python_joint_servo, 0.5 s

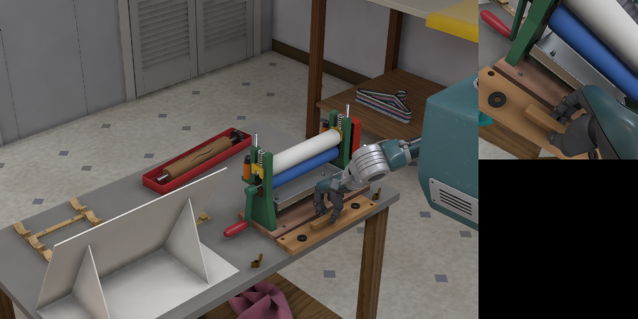R joints 40 46 -77 102 14 -59 75, 505 -137 31, 0 0 -100, 100 -2 0, 12, tips 15 33 124, 23 60 125, 5 60 125, -10 40 61, -21 40 55. Torso joints 797. Base. Camera -491 1057 1116, 64 -57 -51, -67 -74 -1
arm.servo_j([0.697, 0.802, -1.351, 1.782, 0.241, -1.030, 1.300])
arm.gripper.move(0.012)
arm.move_thumb(0.015, 0.033, 0.124)
arm.move_index(0.023, 0.060, 0.125)
arm.move_middle(0.005, 0.060, 0.125)
arm.move_ring(-0.010, 0.040, 0.061)
arm.move_little(-0.021, 0.040, 0.055)
torso.move(0.797)
base.move(0.000, 0.000, 0.000)

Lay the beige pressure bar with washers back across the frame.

arm.servo_j([0.698, 0.803, -1.350, 1.780, 0.244, -1.028, 1.298])
arm.gripper.move(0.000)
arm.move_thumb(0.019, 0.064, 0.110)
arm.move_index(0.021, 0.045, 0.119)
arm.move_middle(0.005, 0.045, 0.118)
arm.move_ring(-0.010, 0.042, 0.057)
arm.move_little(-0.021, 0.039, 0.054)
